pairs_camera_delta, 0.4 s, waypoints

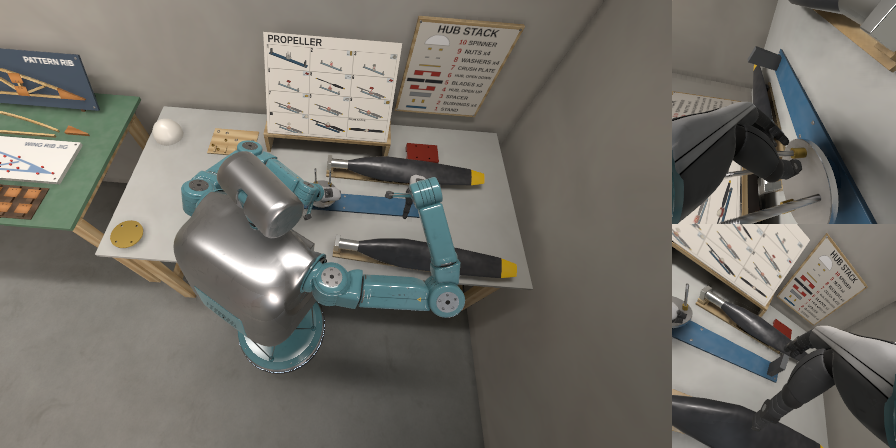R 235 -76 1012, -5 47 88, 32 -83 46, 96, tips 15 -12 123, 21 106 124, 4 106 125. L -30 -110 1300, -13 0 99, -98 15 -13, 18, tips 15 -24 124, 15 -69 126, 6 -46 82. Base. Camera 1199, 4 -47 -88

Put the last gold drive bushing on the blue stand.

R: position x=+0 y=+0 z=+0 | L: position x=+7 y=-16 z=-80 rotation rx=-1.1 ry=-0.6 rz=-1.6 grip=-1 thumb thumb_x=+0 thumb_y=+0 thumb_z=+0 index index_x=+0 index_y=+0 index_z=+0 middle middle_x=+0 middle_y=+1 middle_z=-4 | base forward=+0 left=+0 turn_left=+0.0
